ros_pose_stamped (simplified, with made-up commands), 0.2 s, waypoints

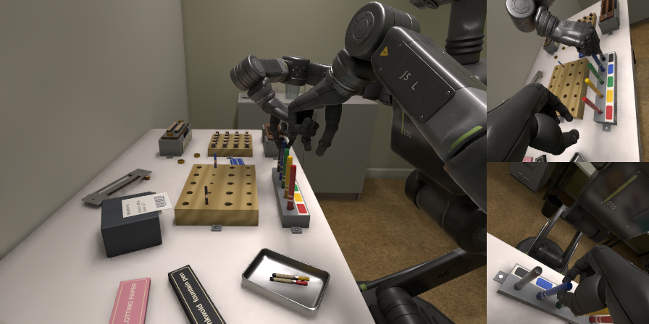R 411 -105 145, -1 2 -100, -100 8 1, 2, tips 16 35 124, 16 59 125, 7 45 63, -10 43 56, -22 42 51. L 388 134 223, 0 0 -100, -58 81 0, 6, tips 15 -32 124, 16 -62 125, 6 -44 74, -10 -40 66, -21 -39 59. Base. Camera 522 641 402, 1 -92 -39, -100 -1 1
right_pose: {position: {x: 0.4109, y: -0.1053, z: 0.1449}, orientation: {x: -0.677, y: 0.736, z: 0.009, w: 0.004}}
right_gripper: {position: 0.0023}
right_thumb: {thumb_x: 0.0156, thumb_y: 0.0347, thumb_z: 0.1242}
right_index: {index_x: 0.0157, index_y: 0.0590, index_z: 0.1254}
right_middle: {middle_x: 0.0068, middle_y: 0.0450, middle_z: 0.0631}
right_ring: {ring_x: -0.0102, ring_y: 0.0434, ring_z: 0.0556}
right_little: {little_x: -0.0220, little_y: 0.0418, little_z: 0.0509}
left_pose: {position: {x: 0.3881, y: 0.1338, z: 0.2234}, orientation: {x: 0.305, y: -0.952, z: 0.001, w: 0.001}}
left_gripper: {position: 0.0057}
left_thumb: {thumb_x: 0.0149, thumb_y: -0.0321, thumb_z: 0.1243}
left_index: {index_x: 0.0156, index_y: -0.0617, index_z: 0.1254}
left_middle: {middle_x: 0.0065, middle_y: -0.0440, middle_z: 0.0739}
left_ring: {ring_x: -0.0098, ring_y: -0.0401, ring_z: 0.0657}
left_little: {little_x: -0.0210, little_y: -0.0389, little_z: 0.0593}
base: {forward: 0.0000, left: 0.0000, turn_left: 0.000}

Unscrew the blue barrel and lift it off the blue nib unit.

right_pose: {position: {x: 0.4115, y: -0.1054, z: 0.1461}, orientation: {x: -0.747, y: 0.664, z: -0.001, w: 0.002}}
right_gripper: {position: 0.0000}
right_thumb: {thumb_x: 0.0147, thumb_y: 0.0347, thumb_z: 0.1242}
right_index: {index_x: 0.0157, index_y: 0.0580, index_z: 0.1253}
right_ring: {ring_x: -0.0104, ring_y: 0.0437, ring_z: 0.0553}
right_little: {little_x: -0.0216, little_y: 0.0418, little_z: 0.0509}
left_pose: {position: {x: 0.3876, y: 0.1344, z: 0.2234}, orientation: {x: 0.305, y: -0.952, z: 0.002, w: 0.001}}
left_gripper: {position: 0.0058}
left_thumb: {thumb_x: 0.0148, thumb_y: -0.0320, thumb_z: 0.1244}
left_index: {index_x: 0.0153, index_y: -0.0622, index_z: 0.1258}
left_ring: {ring_x: -0.0099, ring_y: -0.0403, ring_z: 0.0658}
left_little: {little_x: -0.0206, little_y: -0.0389, little_z: 0.0594}
base: {forward: 0.0000, left: -0.0001, turn_left: 0.000}
